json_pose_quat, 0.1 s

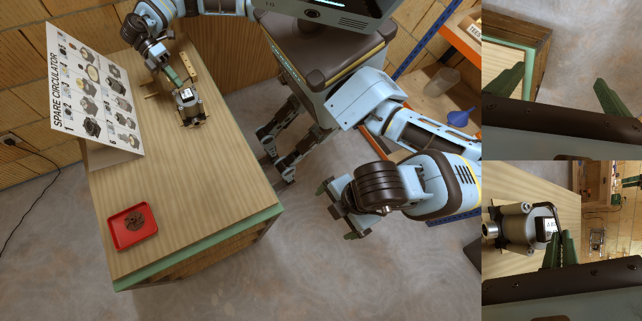R 492 -131 183, -29 81 -50, -17 48 86, 4. L 307 463 232, 0 0 -100, 0 100 0, 110. Base. Camera 589 470 838, -21 -36 -91, -89 46 3
{"right": {"position": [0.492, -0.131, 0.183], "rotation": [0.086, 0.146, -0.855, -0.491], "gripper": 0.004}, "left": {"position": [0.307, 0.463, 0.232], "rotation": [0.001, 0.000, 1.000, 0.000], "gripper": 0.110}, "base": [0.000, 0.000, 0.000]}

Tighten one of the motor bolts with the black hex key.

{"right": {"position": [0.492, -0.130, 0.177], "rotation": [0.085, 0.146, -0.855, -0.491], "gripper": 0.000}, "left": {"position": [0.307, 0.463, 0.231]}}
